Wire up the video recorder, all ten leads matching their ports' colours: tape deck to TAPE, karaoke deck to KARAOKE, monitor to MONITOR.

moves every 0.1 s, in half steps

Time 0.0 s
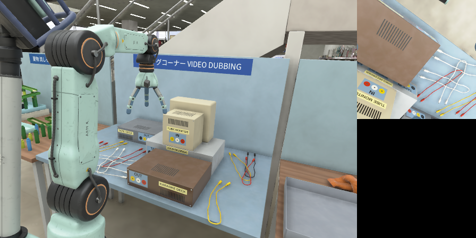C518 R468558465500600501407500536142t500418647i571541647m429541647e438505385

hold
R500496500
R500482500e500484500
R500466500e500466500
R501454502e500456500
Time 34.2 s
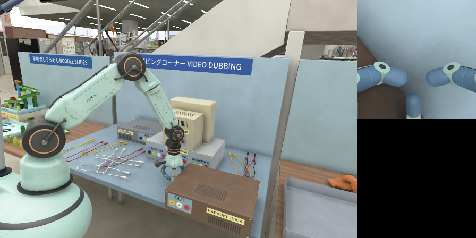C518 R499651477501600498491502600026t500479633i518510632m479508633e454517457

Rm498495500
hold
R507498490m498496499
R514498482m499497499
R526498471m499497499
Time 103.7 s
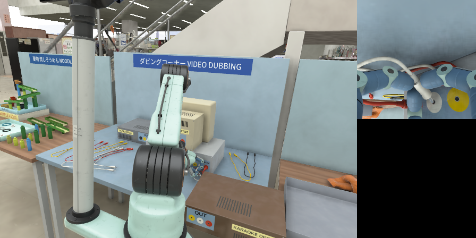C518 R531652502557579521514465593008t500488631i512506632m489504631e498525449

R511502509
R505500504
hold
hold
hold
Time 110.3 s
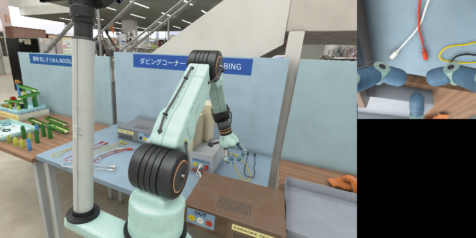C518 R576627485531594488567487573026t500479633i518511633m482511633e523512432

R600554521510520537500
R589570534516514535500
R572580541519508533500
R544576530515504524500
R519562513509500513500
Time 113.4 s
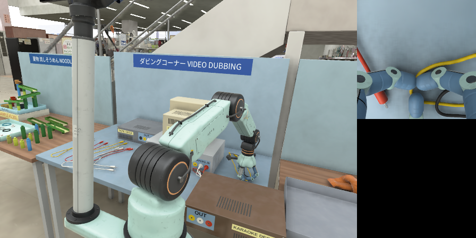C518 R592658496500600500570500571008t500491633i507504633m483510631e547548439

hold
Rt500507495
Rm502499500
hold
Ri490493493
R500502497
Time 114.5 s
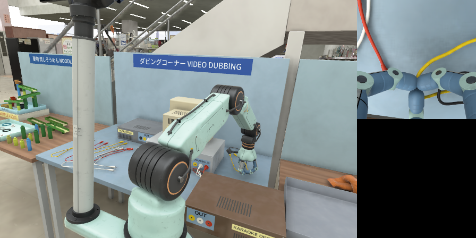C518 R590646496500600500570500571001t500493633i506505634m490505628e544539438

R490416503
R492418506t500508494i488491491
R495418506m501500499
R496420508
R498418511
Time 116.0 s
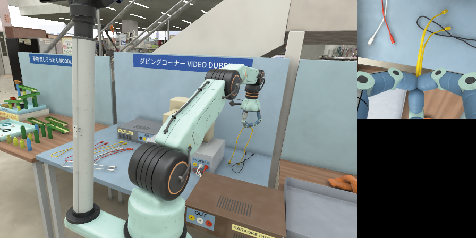C518 R590587506501600502570498571001t500493634i506505634m491505628e539527434

hold
hold
hold
R501484502502500499500
R500464503505500496500
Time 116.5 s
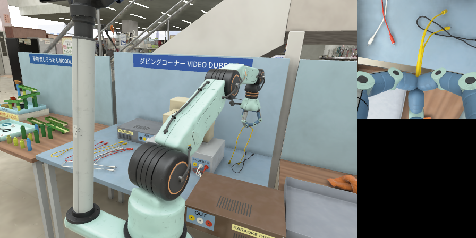C518 R590587506501600502570498571001t500493634i506505634m491505628e539527434

R497442502508500494500
R495428504510500493500
R495420504511500492500
R496420505511500492500
R496420505513500491500
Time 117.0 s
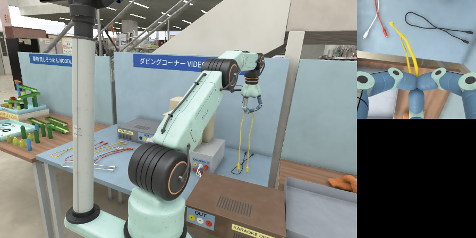C518 R590567507508599512570486570001t500493634i506505634m491505628e535518430

R496422505513500491500
R497436502511500492500
R498456501508500494500
R498478501505500496500
hold
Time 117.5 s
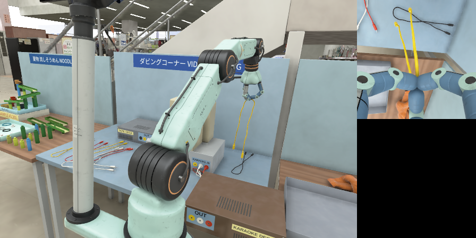C518 R589553508515597520569475569001t500493634i506505634m491505628e531511426

hold
hold
hold
hold
hold
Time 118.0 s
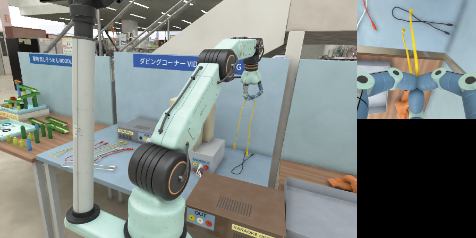C518 R589552508515597521568475568001t500493634i506505634m491505628e531511426

hold
hold
R491498484495504506500
R478496467487508512500
R464494447479512518500
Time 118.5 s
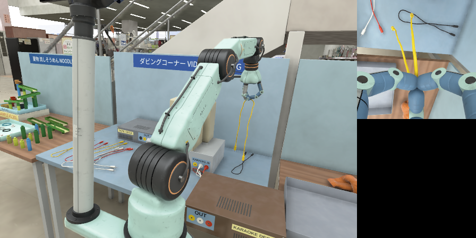C518 R587552504511598516571481567001t500493634i506505634m491505628e531511426

R453492435474518522500
R445492429479520518500
R440496428485520511500
R430496432494522505500
R424498444498522501500
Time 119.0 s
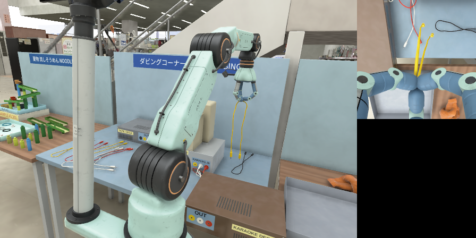C518 R571551486500600500584500555001t500493634i506505634m491505628e522498415

R417500457498524501500
R410504469498526501500
R406508480498528501500
R406510487500528500500
R408510493500528500500
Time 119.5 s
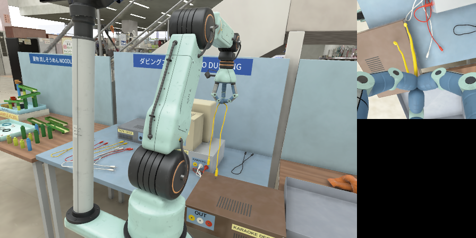C518 R547553478501600500594500533001t500493634i506505634m491505628e508487401

R405510495500528503500
R405510495500528503500
R408512496500528500500
R408516496500528500500
R409522497501528502500
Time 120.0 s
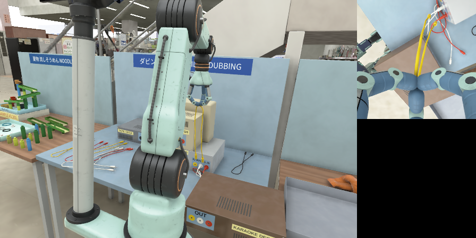C518 R522556476501600500600499507001t500493634i506505634m491505628e500483393

R414534498500530503500
R424548498498530501500
R440566502500534500500
R456578505501536502500
R465586506501534502500
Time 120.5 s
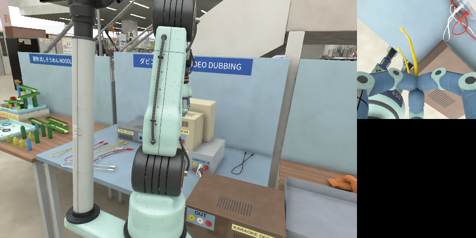C518 R503571476500600500597500477001t500493634i506505634m491505628e497483394

R469588508501530502500
R468586514500526500500
R466586515500522500500
R460586517500518500500
R457582519503516500500
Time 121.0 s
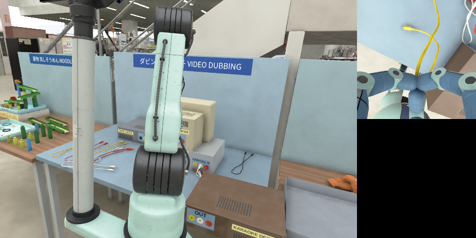C518 R494595480500600499589499454001t500493634i506505634m491505628e495488407

R452576523503512500500
R449576522500510500500
R445576523500506500500
R445574523501506502500
R443570524501506502500
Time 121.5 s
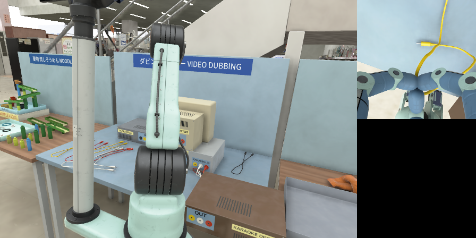C518 R480616486500600499585500447001t500493634i506505634m491505628e490496422

R443570527503506500500
R441568528503504500500
R441568528
R440566529500502500500
R440564529
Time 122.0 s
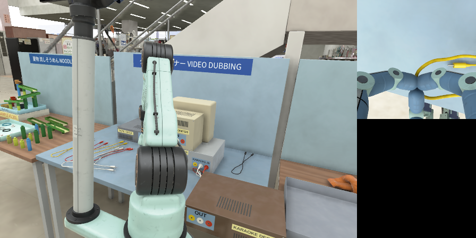C518 R465633493500600500583500444001t500493634i506505634m491505628e481510437

R437566529
R436564532
R436560532
R438558530
R450550524
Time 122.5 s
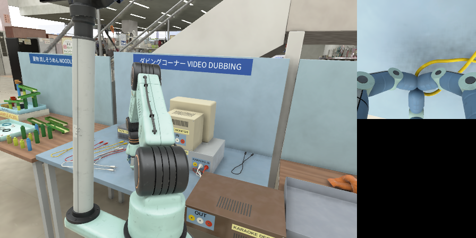C518 R446651502500600499582499443001t500493634i506505634m491505628e470527447

R467538516m501500500
R486520508t500503495i494495493m499501501
R497506502t500494498i504501497m495503503
Rt500487499i511505498m492505504
Rt500487500i512506500m492504504
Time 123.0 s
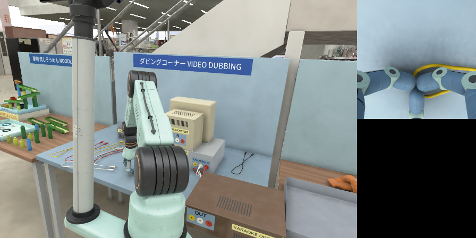C518 R442657504500600500582500443010t500487632i509506632m487508631e467532450

Ri509505501
Rt500497500
hold
R502500499
R509498496
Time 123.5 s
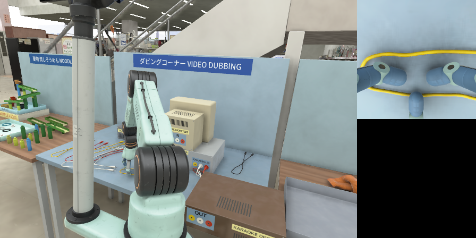C518 R442657504500600500582500443025t500479633i518511633m482510633e467532449

R516496491
R516488491
R512476493
R509458496
R506448498
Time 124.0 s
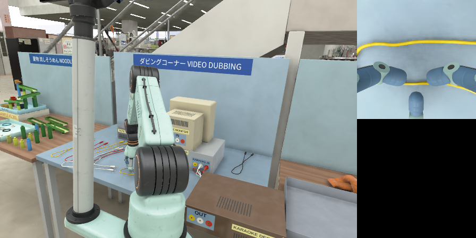C518 R445653502500600500583500444026t500479633i518511633m482510633e469527447

R503464500
hold
R500500500
hold
R502496499
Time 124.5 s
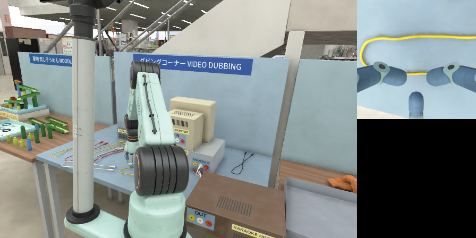C518 R446647502500600500582500443026t500479633i518511633m482510633e470524445

R515480494500498500500
R532464486500494500500
R563462471500490500500
R588470458500486500500
R602482453500484500500
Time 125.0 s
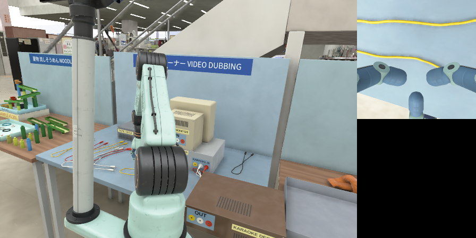C518 R459639496500600500586500449026t500479633i518511633m482510633e478514440

R608494451500482500500
R608500451500482500500
R603504452499484498500
R602518453499484498500
R591534458499486498500
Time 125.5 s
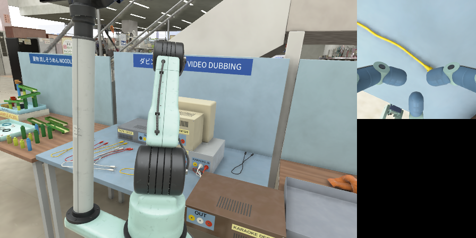C518 R487640483499600501593501464026t500479633i518511633m482510633e493506434

R559546472499490498500
R523550488499494498500
R505534496
hold
hold
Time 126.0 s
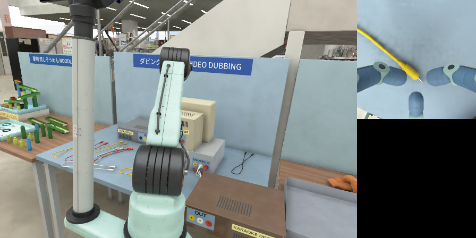C518 R495649479500600500595500469026t500479633i518511633m482510633e497511438

hold
R485516496
R474530494
R479536495
R493532498501498502500
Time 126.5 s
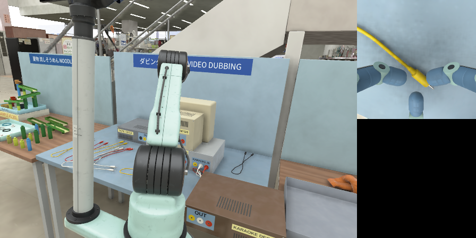C518 R492654479500600500595500469026t500479633i518511633m482510633e495514441

R499526498
R500518500
R500510500
hold
Rt500505500i496498500m504498500
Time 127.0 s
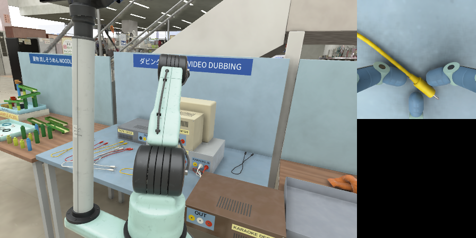C518 R492658478500600500595500470025t500479632i518511632m482510632e496517443

hold
Ri496498500m504498500
Rt500503501i497498501m504498501
Rt500503501i497497501m504498501
Rt500504500i501500500m504498500
